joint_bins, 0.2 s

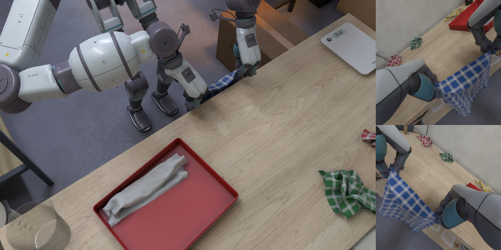R joints 88 52 -72 134 45 -84 67, 568 -106 893, -12 0 -99, 98 18 -12, 0, tips 18 52 153, 30 62 155, 4 60 154. L joints 103 54 -89 134 47 -77 75, 570 106 893, -12 -1 -99, -98 17 12, 0, tips 18 -54 153, 31 -64 155, 6 -64 156. Torso joints 429. Base. Camera 1067 -472 1790, -41 29 -87, 58 81 0

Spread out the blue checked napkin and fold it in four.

129 124 130 114 132 133 119 0 128 128 128 128 128 128 128 128 128 128 124 129 115 132 133 120 0 128 128 128 128 128 128 128 128 128 128 128 128 128
